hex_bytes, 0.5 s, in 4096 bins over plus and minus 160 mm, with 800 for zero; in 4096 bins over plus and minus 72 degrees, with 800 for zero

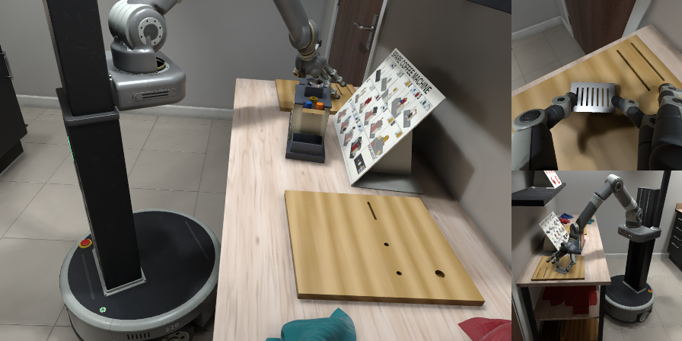R 281 486 1399, 35 79 51, 84 -1 -55, 60, tips 0 -47 175, 30 110 169, 0 37 178, -30 112 167. Base. Camera 1329, 4 55 83, 100 -8 0

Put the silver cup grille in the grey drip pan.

86680277A800800800B448008008008007C282280080080080079A840800800800
